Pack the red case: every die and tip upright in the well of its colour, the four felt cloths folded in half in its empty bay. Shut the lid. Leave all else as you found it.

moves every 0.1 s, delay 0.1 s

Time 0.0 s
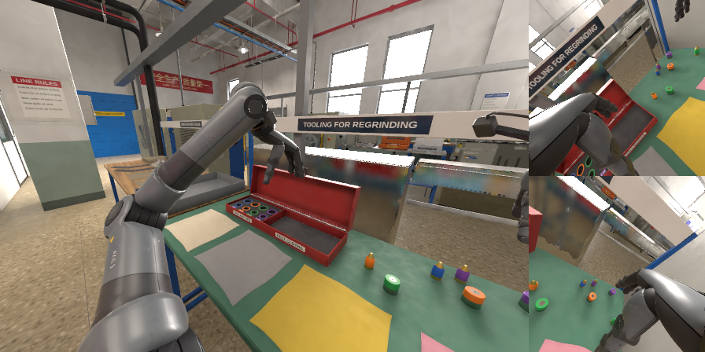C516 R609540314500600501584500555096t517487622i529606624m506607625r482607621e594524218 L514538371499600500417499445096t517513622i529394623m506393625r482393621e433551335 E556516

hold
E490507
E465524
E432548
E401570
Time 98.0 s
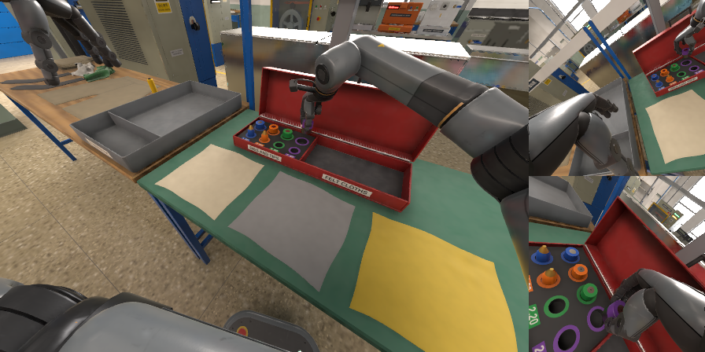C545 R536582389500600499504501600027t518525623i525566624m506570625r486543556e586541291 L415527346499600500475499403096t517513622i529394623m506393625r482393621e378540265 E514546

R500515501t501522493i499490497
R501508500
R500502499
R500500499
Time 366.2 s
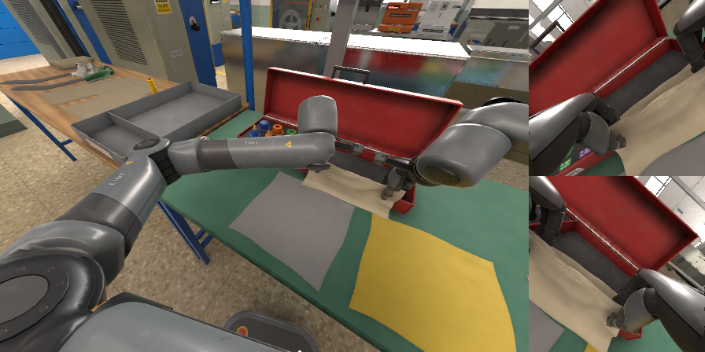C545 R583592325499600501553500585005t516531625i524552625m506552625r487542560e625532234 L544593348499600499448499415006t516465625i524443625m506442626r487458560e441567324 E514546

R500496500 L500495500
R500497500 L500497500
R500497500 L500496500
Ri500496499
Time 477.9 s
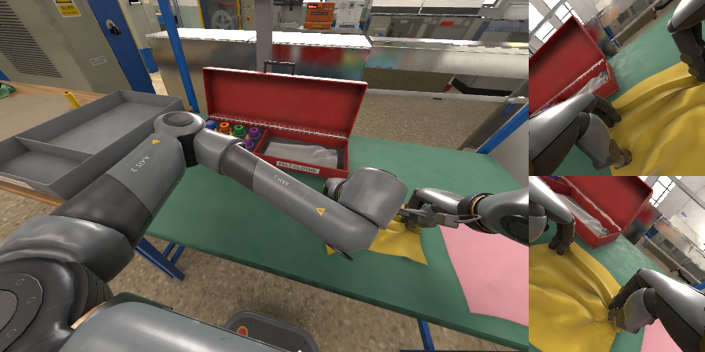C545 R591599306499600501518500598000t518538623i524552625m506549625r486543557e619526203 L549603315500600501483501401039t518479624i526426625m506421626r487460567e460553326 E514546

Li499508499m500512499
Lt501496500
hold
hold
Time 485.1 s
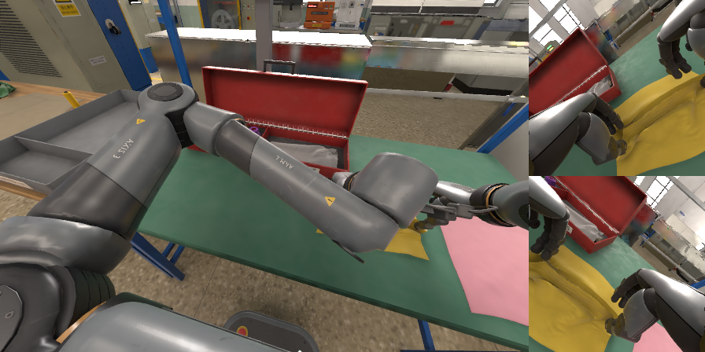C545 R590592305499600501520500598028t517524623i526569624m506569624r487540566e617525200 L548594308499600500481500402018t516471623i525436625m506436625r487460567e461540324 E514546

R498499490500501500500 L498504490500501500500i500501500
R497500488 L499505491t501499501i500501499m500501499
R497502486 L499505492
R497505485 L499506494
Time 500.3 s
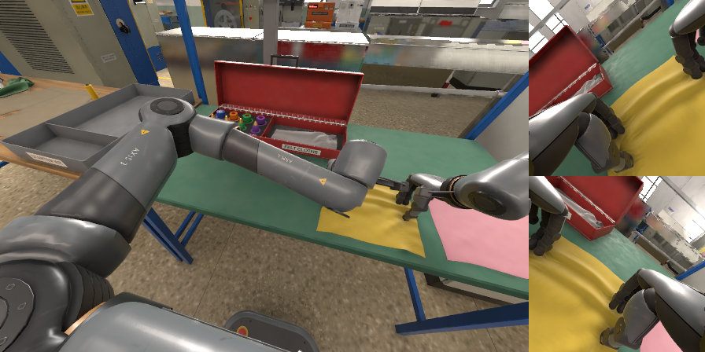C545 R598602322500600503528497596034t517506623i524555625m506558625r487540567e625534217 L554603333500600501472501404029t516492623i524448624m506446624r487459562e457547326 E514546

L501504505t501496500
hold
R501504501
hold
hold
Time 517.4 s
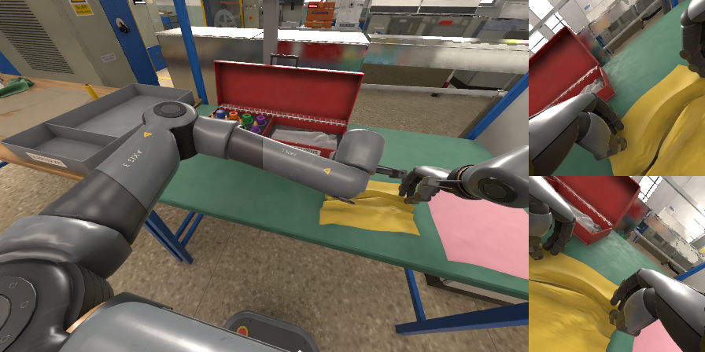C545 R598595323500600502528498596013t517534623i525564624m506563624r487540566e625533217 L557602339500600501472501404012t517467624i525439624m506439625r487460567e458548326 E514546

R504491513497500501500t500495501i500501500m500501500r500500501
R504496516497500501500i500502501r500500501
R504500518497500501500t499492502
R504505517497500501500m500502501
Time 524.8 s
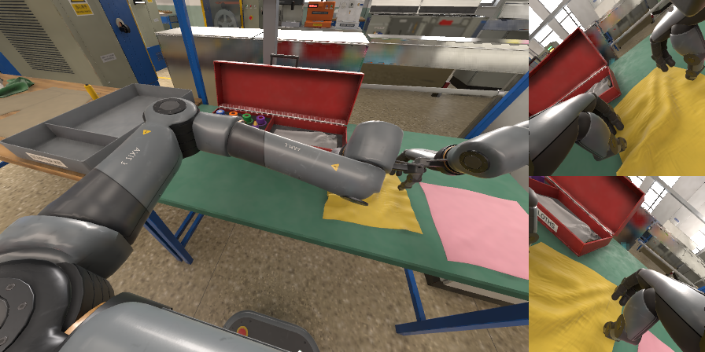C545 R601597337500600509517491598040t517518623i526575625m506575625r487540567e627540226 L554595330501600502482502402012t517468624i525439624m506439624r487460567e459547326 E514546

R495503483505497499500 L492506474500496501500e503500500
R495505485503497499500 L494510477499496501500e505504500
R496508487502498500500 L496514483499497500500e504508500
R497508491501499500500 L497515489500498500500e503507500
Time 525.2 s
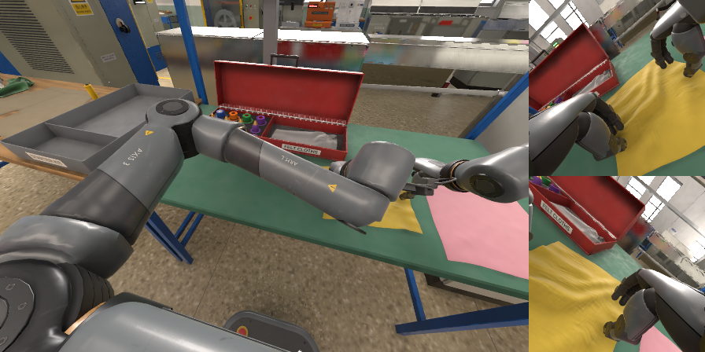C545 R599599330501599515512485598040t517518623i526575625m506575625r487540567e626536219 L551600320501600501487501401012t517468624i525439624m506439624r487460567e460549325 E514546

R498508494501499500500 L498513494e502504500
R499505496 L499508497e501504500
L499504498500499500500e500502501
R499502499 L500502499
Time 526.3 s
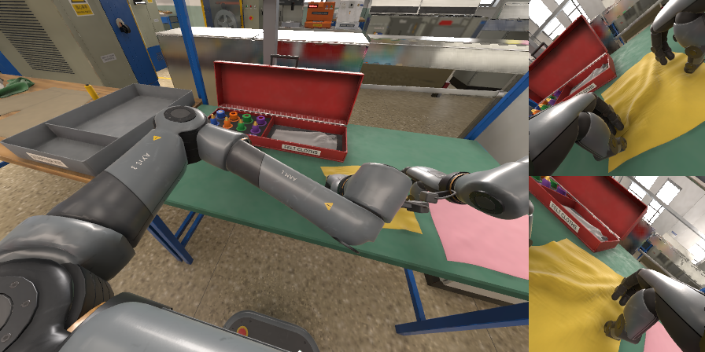C545 R598601328501599515511485598039t516520624i526575625m506575625r487540567e625535217 L551603319501600502489502401012t517468623i525439624m506439625r487460567e461550325 E514546

Rt501496500
L500503500
hold
hold
Rt501496501 L500502500
Rt501495501
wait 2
Rt502495500 L500502499
L499502497
L499503495m500499500
L498503492
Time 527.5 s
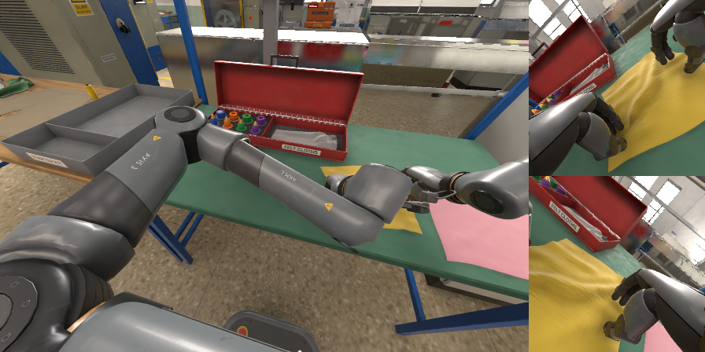C545 R598601328501599515511485598039t517519623i526575625m506575625r487540567e625535217 L551603318501600502489502401012t517468623i525439624m506438625r487460567e462550325 E514546

Rt501495501 L497503490
L497503488t500499500i500499500
L497503487t500496499i500501500m500504499r500500499
L497503487t500492498i500503499m500506498r500500497
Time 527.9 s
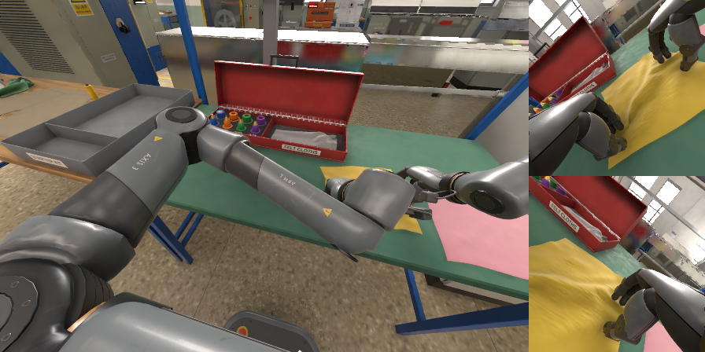C545 R598601328501599515511485598039t517519624i526575625m506575625r487540567e625535217 L550603314501600502489503401013t517466623i525439624m506435625r487459567e462551325 E514546

Rt501494500 L497503488t500491498i500504499m500507498
L497503489r500500497
L497503491t500498499r500500497
L498503493t499509502i500497501m500500501r500500503
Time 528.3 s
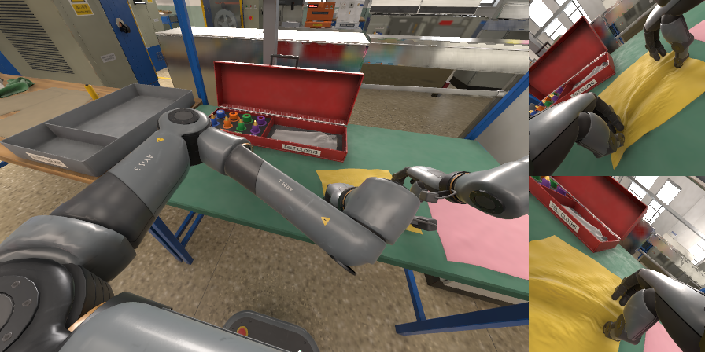C545 R598601328501599515512485598040t517518623i526575625m506575625r487540567e625535217 L548603310501600502489502401001t517458621i525441624m506439624r487459563e463551325 E514546

L499503495m500500501
Lt500508502i500497501
Li500498501m500502500
Lm500503500
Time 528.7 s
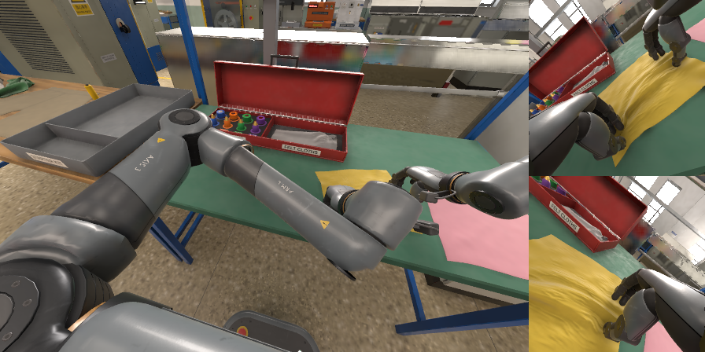C545 R598601329501599516512484598041t517518623i526575625m506575625r487540567e625535217 L548603309501600502489503401013t517467623i525439625m506437625r487459566e463552325 E514546

Rt501496501
L500502498m500504499
Re500501500 L500499498e500493500
L500496498m500505499e500486500
L500491499e499485500
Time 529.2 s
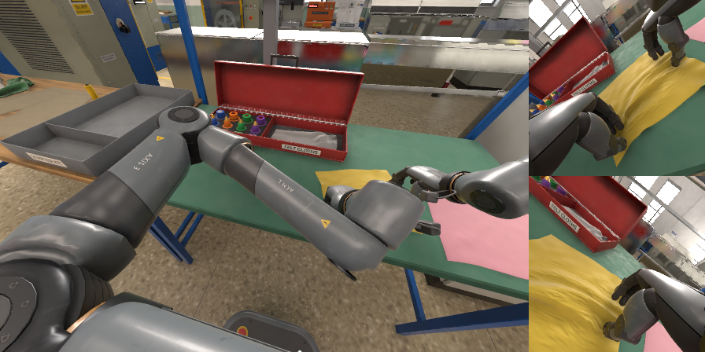C545 R598600329501599515511485598040t517518624i526575625m506575625r487540567e625535217 L548601309501600502489502401012t517467623i525438625m506441624r487459567e463548325 E514546

L500491500i500501499m500499500e499490500
L500495501e499494500
hold
Rt500496500 L500500500
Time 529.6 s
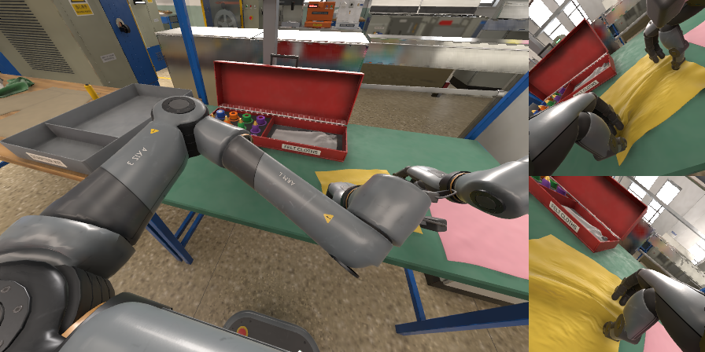C545 R598601328501599515512485598040t517518624i526575625m506575625r487540567e625535217 L548600309501600502489502401012t517467623i525439624m506439624r487459567e463545325 E514546

hold
L500499501t500506500i501494500m500494500
L501498503501500500500t500512500i501489500m500488500e501492499
L502496506502500500500t500513500i501487500m500487500e501483498
L503494509503499500500e501483498
L503494513504499500500e501488498
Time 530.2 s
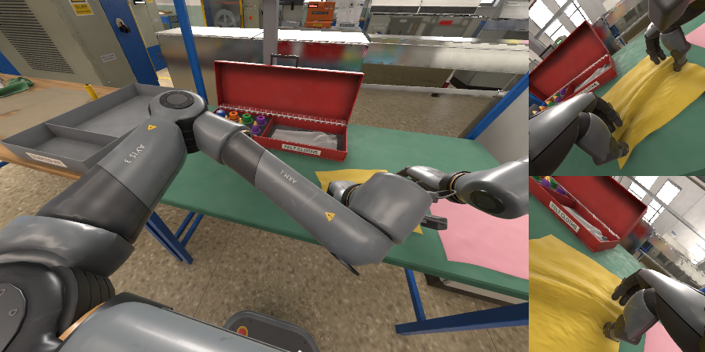C545 R598601329501599515512485598040t517518623i526575625m506575625r487540567e625535217 L549598311500600504489504401037t517480624i526426624m506426624r487459567e464540324 E514546

L504495516505499499500
L504498517505499499500
Rt500497501 L504501518504499500500
L503503517503499500500
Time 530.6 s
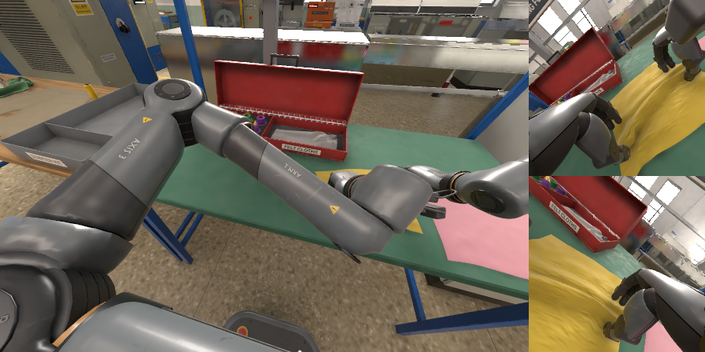C545 R598601328501599515512485598040t517518623i526575625m506575625r487540567e625535217 L550597318501599510491510401039t517481623i526425624m506425624r487459567e464539324 E514546

L503504516503499499500
L503504514503499499500
L502503510
L501502506501500500500
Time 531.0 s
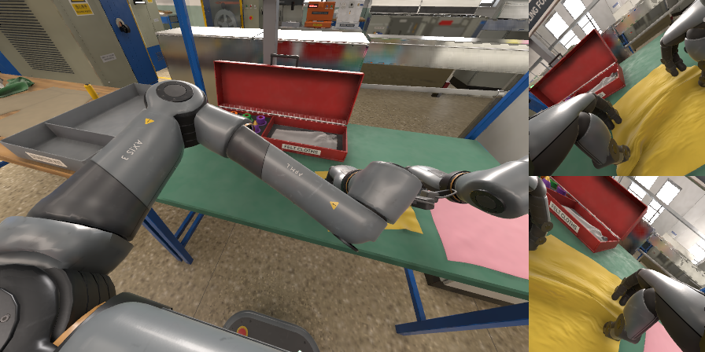C545 R598600328501599515512485598040t517518624i526575625m506575625r487540567e625535217 L552598324502599514492514401040t517481623i526425624m506425624r487459567e464539324 E514546

Rt500497500 L501501504
hold
hold
hold
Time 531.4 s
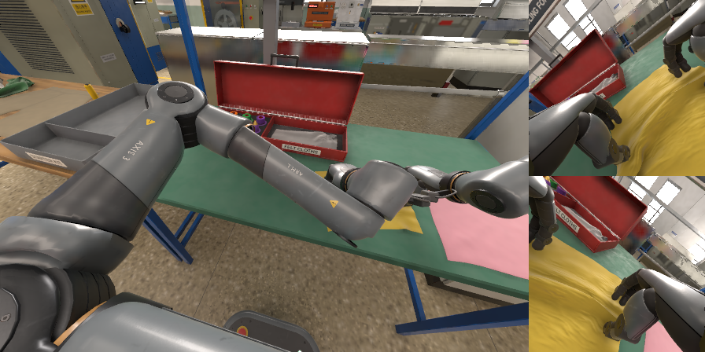C545 R598600328501599515512485598040t517518624i526575625m506575625r487540567e625535217 L552599325502599515492515401040t517481623i526425624m506425624r487459567e464540324 E514546

Rt500497500 L500501500
L500502500
L501504499
L501505498
Rt500497500 L501505499
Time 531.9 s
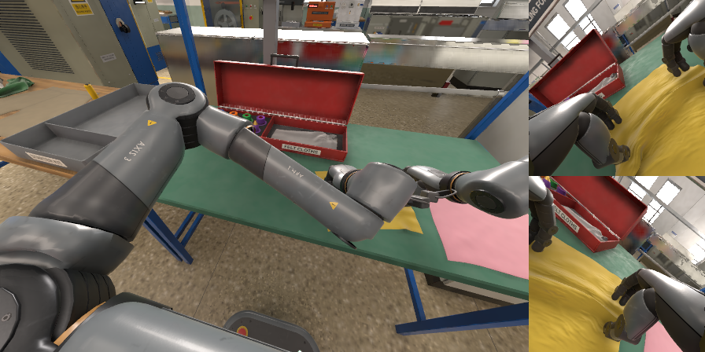C545 R598601328501599515512485598040t517518624i526575625m506575625r487540567e625535217 L552600325502599515492515401040t517481623i526425624m506425624r487459567e464540324 E514546

L500504499
L500503500
L500502500
hold
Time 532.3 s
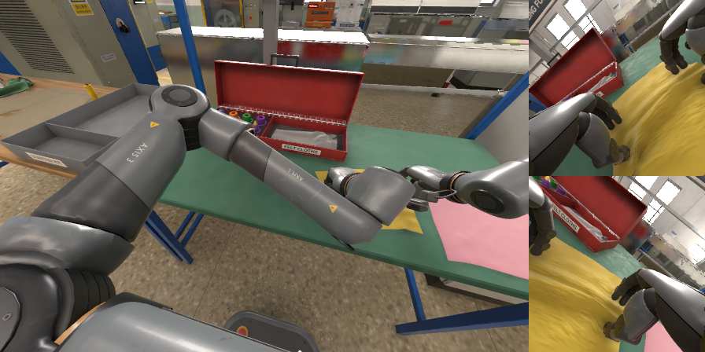C545 R598601328501599515512485598040t517518623i526575625m506575625r487540567e625535217 L552601325502599515492515401040t517481623i526425624m506425624r487459567e464541324 E514546

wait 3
L500501500
L500503500
L500503500
R500503500 L500503501
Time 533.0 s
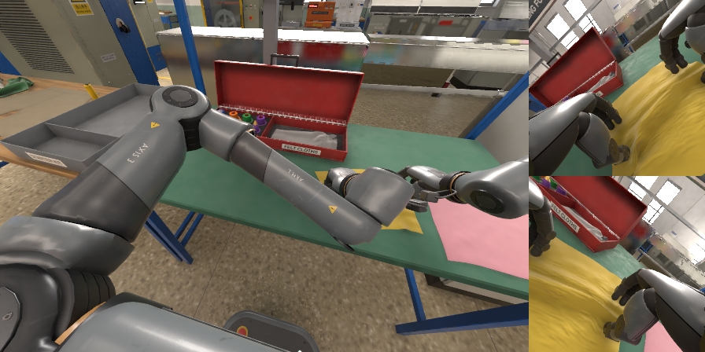C545 R598601328501599515512485598040t517518623i526575625m506575625r487540567e625535217 L552602325502599515492515401039t517481623i526425624m506425624r487459567e465541324 E514546

hold
hold
hold
R501503501 L500503502t500501500
R501503503t501497501 L500502503
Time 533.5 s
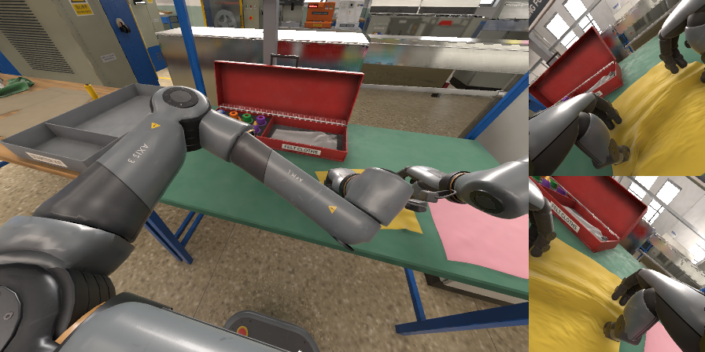C545 R598601329501599515512485598040t517518623i526575625m506575625r487540567e626535217 L553602325502599515492515401040t517481623i526425624m506425624r487459567e465542324 E514546

R501502505 L500502505
R501503507 L501502508
R501503508 L501502509
R502502508t501503500 L501502509t501497500
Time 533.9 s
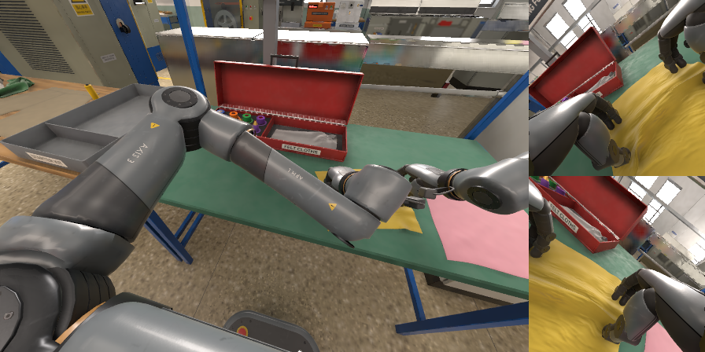C545 R598600331501599515512485598047t516511624i526575625m506575625r487540567e626537220 L553602328502599514492515401043t516485623i526425624m506425624r487459567e464542325 E514546

R502502509t501506500 L501502509t501496500
R502502509t501508499 L501502509
R502502509t501509499 L500502509t501495500
R501501507t500508499 L500502508t501494500
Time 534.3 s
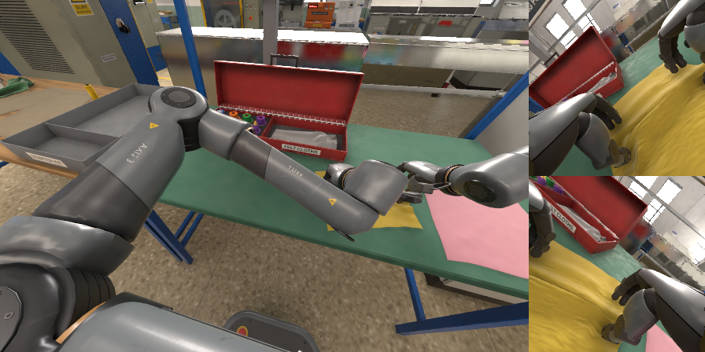C545 R599600334501599515512485598043t517516624i526575625m506575625r487540567e627539222 L553602330502599514492514401043t517484624i526425624m506425624r487459567e463542325 E514546

R501501505t500507499 L500502506
Lt501494500
Rt500499500 Lt501494500
Rt500497501
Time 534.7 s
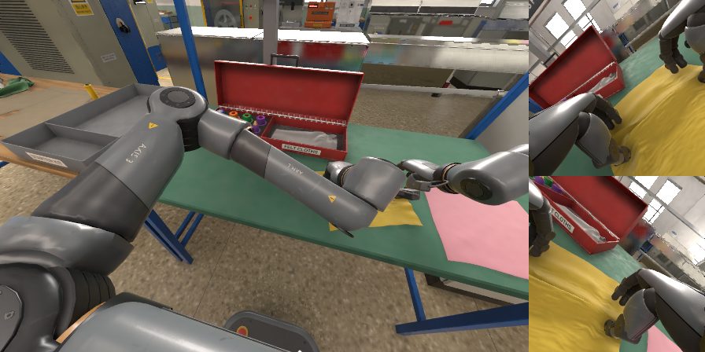C545 R599601335501599515512485598037t517522623i526575625m506575625r487540567e627539223 L553602331502599514492514401040t517482624i526425624m506425624r487459567e463542325 E514546

hold
hold
R500501501
R500503501499500500500t499498500 L500502502
R500504502498500500500 L500503504498500501500
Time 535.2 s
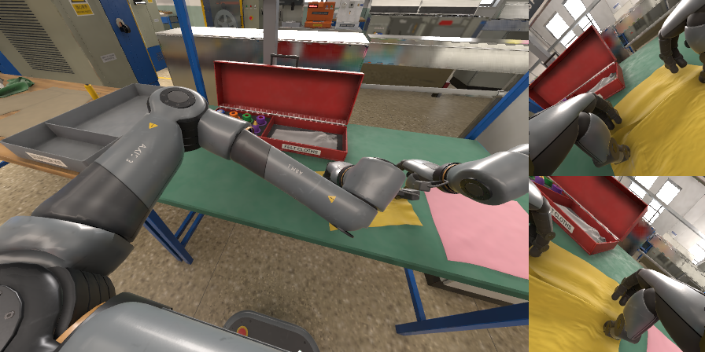C545 R599601335501599515512485598038t517520624i526575625m506575625r487540567e627539223 L553602331502599514492514401039t517480624i526425624m506425624r487459567e463542325 E514546

R501505502497500500500t499497500 L500504505496500501500t500497499
R501505502496499501500 L501504505496499500500
R501505502496500501500 L500503504497499500500t500497499
R501504501497500500500t500497500 L500503504
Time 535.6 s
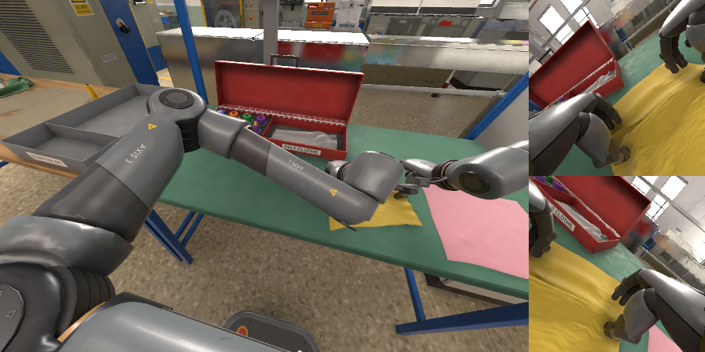C545 R599601336500599510511490599039t517519623i526575625m506575625r487540567e627541225 L553603332501600509492509401039t517481623i526425624m506425624r487459567e462543325 E514546

hold
L500503502500500500500
hold
R501504501
Rt500496501
Lt501497500
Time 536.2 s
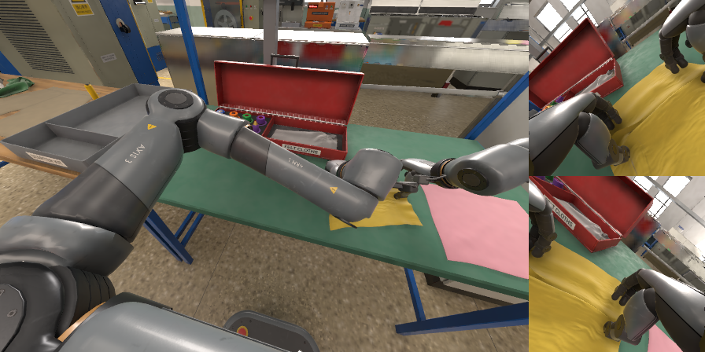C545 R599601336500600509511491599040t517519624i526575625m506575625r487540567e627541226 L554603332501600508492508401040t516482623i526425624m506425624r487459567e462543325 E514546

R501504500
hold
L500503502t501501500i499506500m500505500
Li499507501m500508502
Lt502490500i499513498m500514496
Lt503483501i499514497m500515495
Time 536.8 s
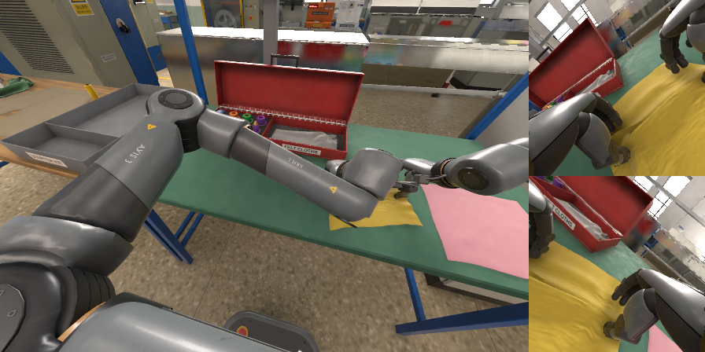C545 R599601336500600509511491599040t517519624i526575625m506575625r487540567e627541226 L554603333501600508492508401033t516482623i525432625m506433625r487459567e462543325 E514546

Li499515495m500515493
Rt499496500 Li499512496m500512495
Li499511496m500511495
Li499510497
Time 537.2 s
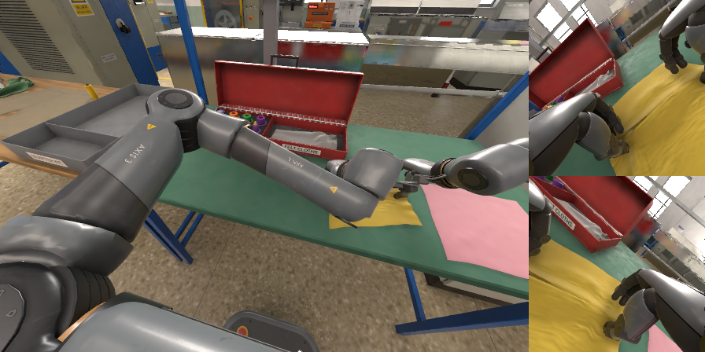C545 R599601336500600509511491599039t517519623i526575625m506575625r487540567e627541226 L554602332501600508492508401006t517474626i524451619m506452616r487459567e462543325 E514546

hold
hold
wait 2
Rt502513500i499491500m500491500
Rt504521499i499485497m500486496
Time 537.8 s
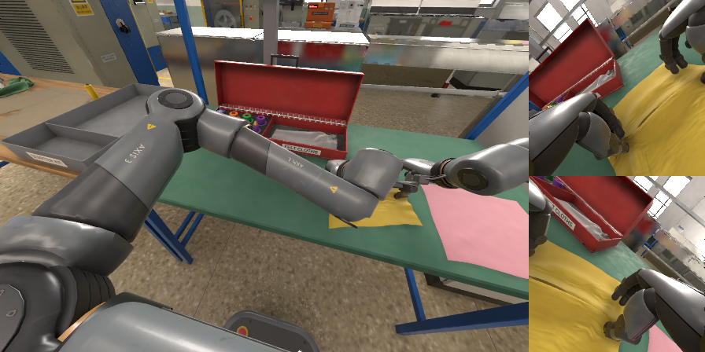C545 R599601336500600509511491599037t517519624i526573625m506573625r487540567e627541226 L554602332501600508492508401001t518473625i523455618m506454615r487459567e462543325 E514546

Rt504522499i499485497m500486496 Lt502492498
R501504502500500500500t504522497i499485495m500486495 Lt502491499
Rt503516497i499488496m500488496 Lt502490499
Rt502510498i499488496m500489496 Lt502490499
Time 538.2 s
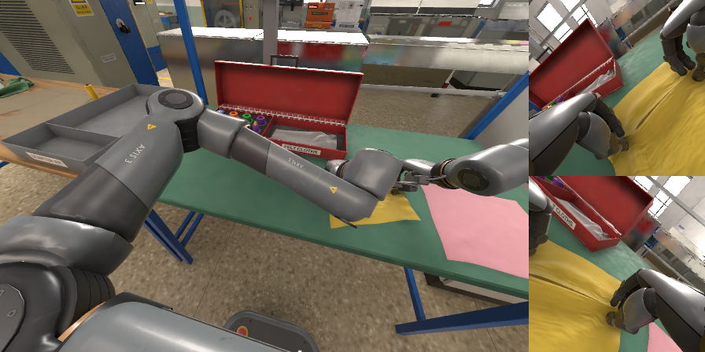C545 R599602335500600508511492599001t520539623i524556621m506556620r487540567e627541226 L554602332501600508492508401000t518471626i523455618m506454615r487459567e462543325 E514546

Rt501507498i499489496m500490496 Lt502489498
Ri499489496 Lt502488498
hold
Lt503487498
